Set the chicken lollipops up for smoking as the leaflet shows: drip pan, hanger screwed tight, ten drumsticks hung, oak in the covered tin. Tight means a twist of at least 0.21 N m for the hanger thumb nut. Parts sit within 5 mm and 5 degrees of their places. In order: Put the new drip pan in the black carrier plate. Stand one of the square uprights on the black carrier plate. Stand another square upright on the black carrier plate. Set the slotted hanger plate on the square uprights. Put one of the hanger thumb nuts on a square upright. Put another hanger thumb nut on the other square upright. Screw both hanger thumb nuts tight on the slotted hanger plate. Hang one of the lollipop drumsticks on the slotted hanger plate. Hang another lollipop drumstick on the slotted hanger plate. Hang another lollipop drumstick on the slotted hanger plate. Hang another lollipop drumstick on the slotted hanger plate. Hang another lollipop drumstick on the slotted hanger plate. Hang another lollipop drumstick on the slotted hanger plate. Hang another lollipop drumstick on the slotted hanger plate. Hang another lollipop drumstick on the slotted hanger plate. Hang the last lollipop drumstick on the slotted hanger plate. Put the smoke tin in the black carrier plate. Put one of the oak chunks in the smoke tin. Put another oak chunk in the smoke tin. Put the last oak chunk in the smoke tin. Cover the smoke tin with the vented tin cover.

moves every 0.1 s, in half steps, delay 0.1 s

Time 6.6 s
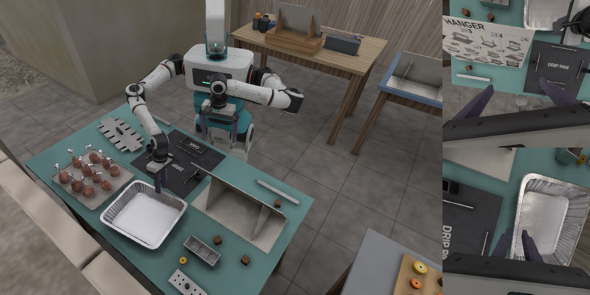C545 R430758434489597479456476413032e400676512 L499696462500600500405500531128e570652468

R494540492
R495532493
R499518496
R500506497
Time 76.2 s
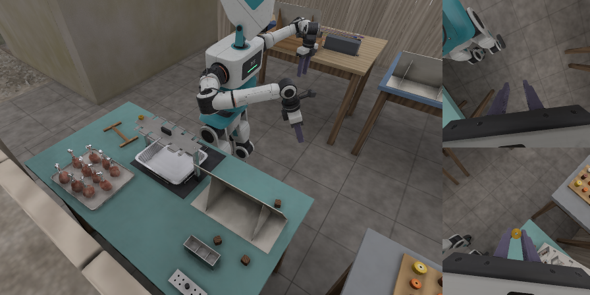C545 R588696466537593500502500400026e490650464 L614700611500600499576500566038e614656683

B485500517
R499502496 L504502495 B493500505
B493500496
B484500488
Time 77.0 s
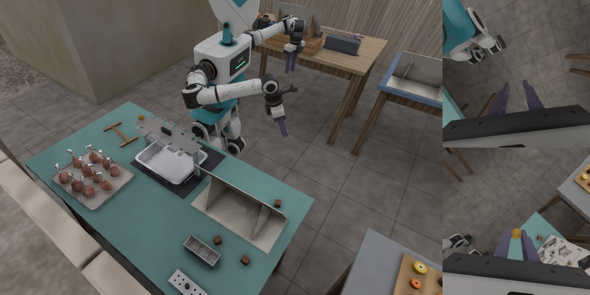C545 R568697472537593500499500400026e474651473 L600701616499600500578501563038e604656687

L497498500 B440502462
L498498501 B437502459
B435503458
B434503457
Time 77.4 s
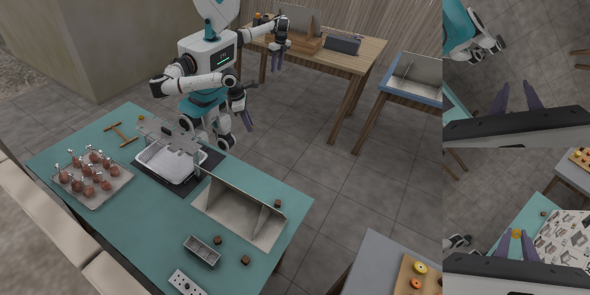C545 R524696481537593495485500401026e428651497 L576701619500600500586500552038e588656690

R500500500 B435503458
B439502460
B444502463
R503502500 B450502467
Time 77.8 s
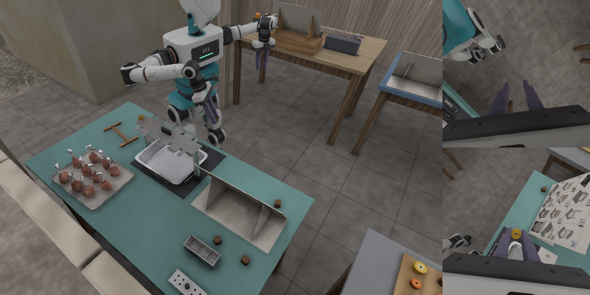C545 R486696494536593490473500404026e392651522 L555700626500600500591500541038e576656694

B457501472
R503500500 B466500478
B476500484
R505502497 L502502499 B486500491
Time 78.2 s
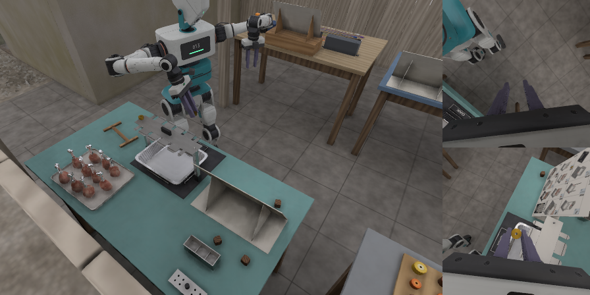C545 R467696504535593487467500406026e377651536 L544700630500600500594500535038e570656696

B496500495
B504500491
B510500479
L500500497 B515500466
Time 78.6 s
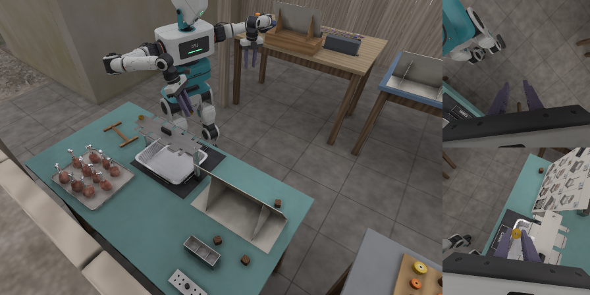C545 R461696503534593486463500407026e371651541 L543701626500600500595500531038e571656692

R496500498 B519499454
L500500497 B523499445
R497500500 B526499437
B529498431
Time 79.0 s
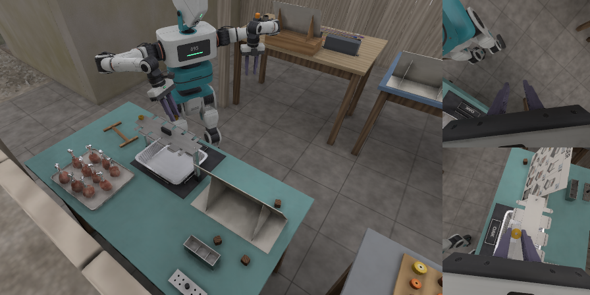C545 R444696494532593482451500413026e361651543 L542701605500600500598500517038e578656671

L499500498 B530497427
B531498425
B531498425
B530498427
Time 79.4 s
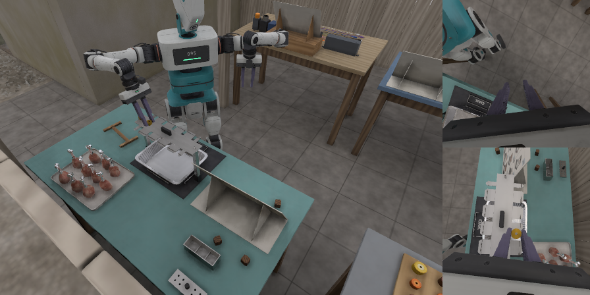C545 R410696485527593474430500428026e341651554 L533701566500600500600500492038e584656616

B528498432
R498500501 B526498439
B522499448
L501500502 B518500458
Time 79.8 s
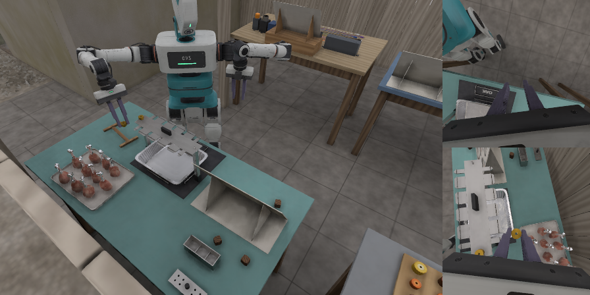C545 R383697483521593470418500443026e329651565 L520701540500600501596500473038e580656580

R503498500 B513500469
L502500503 B508500481
hold
R503498500
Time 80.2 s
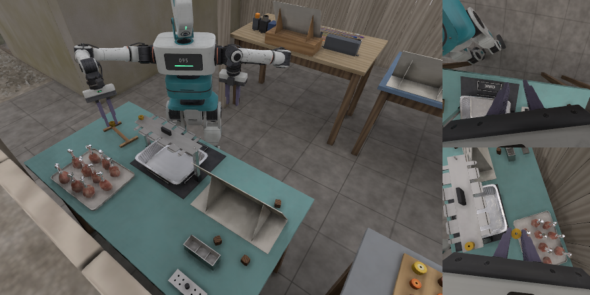C545 R375697484519593468414500448026e326651569 L514701532500600501594500467038e577656568

hold
hold
hold
L500500500
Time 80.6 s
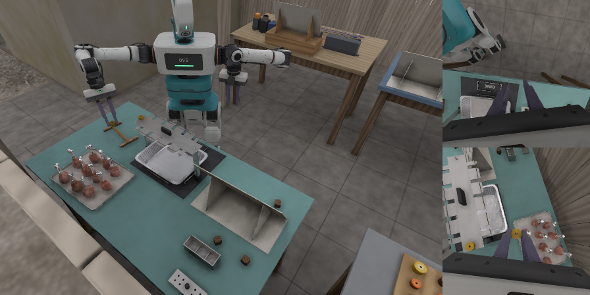C545 R375696484519593468415500448026e326651568 L515701533500600500594500467038e577656568

hold
hold
R504500499
R522502497
R546504492500498500500
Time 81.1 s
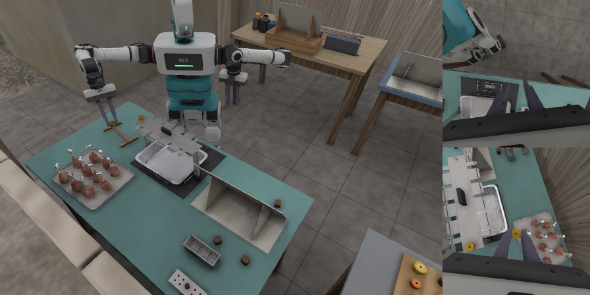C545 R376696483519593468414500448026e326651568 L515701532500600500594500467038e577656568

R578506486500496500500
R605510480500494500500
R619512478500494500500
R624512479499494498500e566482441
